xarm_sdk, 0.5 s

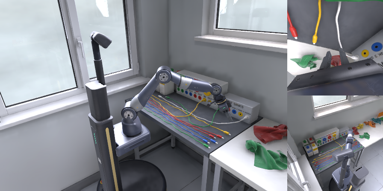R 524 -488 77, 24 -43 -87, 77 63 -10, 28. Base. Camera -571 -1114 812, 51 75 -42, 81 -58 -6
arm.set_servo_cartesian([523.5, -487.9, 77.3, -173.6, 28.8, 132.3])
arm.set_gripper_position(215)
base.move(0.0, 0.0, 0.0)

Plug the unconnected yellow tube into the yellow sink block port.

arm.set_servo_cartesian([472.9, -472.0, 70.2, -176.1, 37.1, 101.6])
base.move(0.2, -0.1, 0.0)
